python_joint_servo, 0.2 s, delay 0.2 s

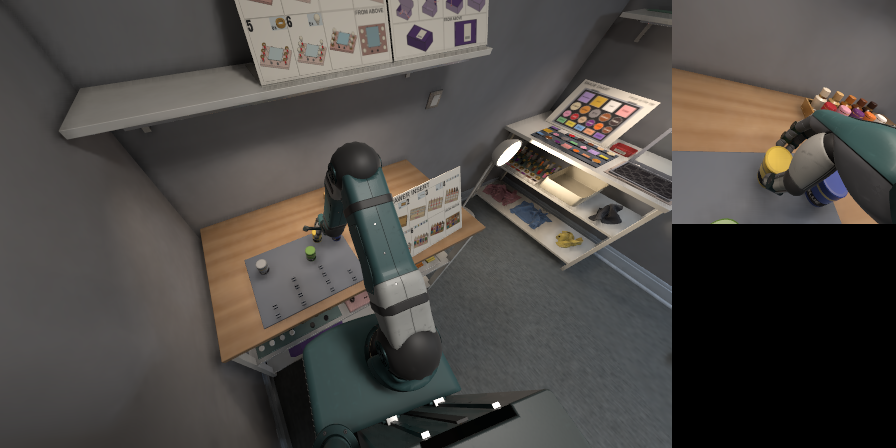R joints -4 49 116 -26 31, 602 72 66, 11 32 -94, 94 -34 0, 40, tips 16 18 125, 23 74 126, 6 73 126. Torso joints 713. Base. Head -16 51. Camera 13 152 859, 60 -17 -78, -27 -96 0
arm.servo_j([-0.076, 0.858, 2.023, -0.457, 0.534])
arm.gripper.move(0.040)
arm.move_thumb(0.016, 0.018, 0.125)
arm.move_index(0.023, 0.074, 0.126)
arm.move_middle(0.006, 0.073, 0.126)
torso.move(0.713)
base.move(0.000, 0.000, 0.000)
head.move(-0.278, 0.897)

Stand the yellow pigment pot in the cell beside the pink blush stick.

arm.gripper.move(0.024)
arm.move_thumb(0.015, 0.027, 0.124)
arm.move_index(0.024, 0.068, 0.125)
arm.move_middle(0.006, 0.068, 0.125)
